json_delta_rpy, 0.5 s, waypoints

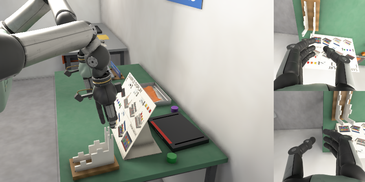R 481 -320 1146, 14 1 -99, -5 100 0, 21, tips 0 -20 145, 23 18 146, 0 19 146, -23 19 146. L 459 -83 1148, 15 1 -99, -6 100 0, 21, tips 0 20 145, 23 -19 146, 0 -19 146, -23 -19 146. Base. Camera 347 -1069 1617, 26 86 -43, 96 -29 1

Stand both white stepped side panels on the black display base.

{"right": {"position": {"x": 1.3, "y": 2.0, "z": 0.0}, "rotation": {"roll": -0.1, "pitch": 0.1, "yaw": 0.0}, "thumb": {"thumb_x": 0.0, "thumb_y": -0.1, "thumb_z": 0.6}, "index": {"index_x": 0.0, "index_y": 0.7, "index_z": 0.2}, "middle": {"middle_x": 0.0, "middle_y": 0.7, "middle_z": 0.2}, "ring": {"ring_x": 0.0, "ring_y": 0.7, "ring_z": 0.2}}, "left": {"position": {"x": 1.5, "y": 2.0, "z": -0.4}, "rotation": {"roll": -0.1, "pitch": 0.1, "yaw": 0.0}, "grip": 0.16, "thumb": {"thumb_x": 0.0, "thumb_y": -0.1, "thumb_z": 0.1}, "index": {"index_x": 0.0, "index_y": -0.6, "index_z": 0.0}, "middle": {"middle_x": 0.0, "middle_y": 0.0, "middle_z": 0.1}, "ring": {"ring_x": 0.0, "ring_y": -0.7, "ring_z": 0.2}}, "base": {"forward": -19.3, "left": -45.3, "turn_left": -0.1}}
